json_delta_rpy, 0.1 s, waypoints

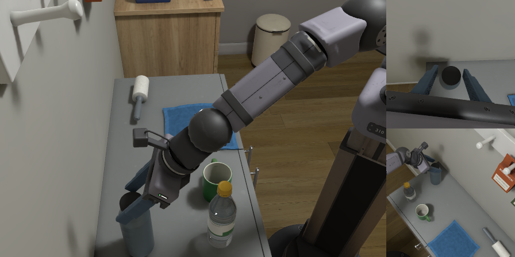R 614 -395 184, 29 -51 -81, -87 -49 -1, 67. Camera 885 -46 801, -59 -41 -69, -57 82 0

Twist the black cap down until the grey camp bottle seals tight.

{"arm": {"position": {"x": -24.7, "y": 29.4, "z": 42.3}, "rotation": {"roll": -0.2, "pitch": -0.2, "yaw": 0.0}}}
